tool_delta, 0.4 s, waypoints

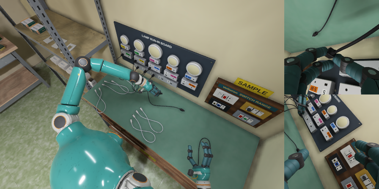R 222 765 178, 1 -7 100, 52 -85 -7, 79, tips 0 -48 146, 12 47 147, -12 48 147. L 55 856 589, 67 74 0, -22 19 96, 2, tips 0 11 144, 12 -14 147, -12 -3 143. Base. Camera 1024, -6 83 55, 100 7 0

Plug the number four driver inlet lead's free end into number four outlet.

R500500500500500500501t500500500i500500500m500500500 L481531468479494475498t500488495i500518492m500503499 B500500500
